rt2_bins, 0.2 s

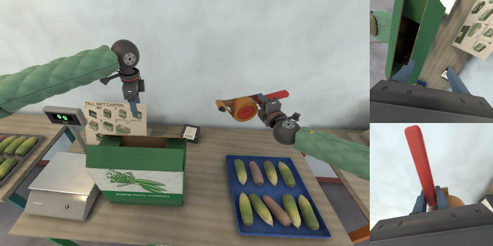R 839 -526 505, 100 -1 0, 0 -26 -97, 22. L 833 6 504, 0 1 -100, 100 0 0, 80. Base. Camera 273 -113 915, 73 -11 -68, -12 -99 2

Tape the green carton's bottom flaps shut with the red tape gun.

0 129 126 126 129 128 128 255 129 126 127 129 128 128 69 121 147 124
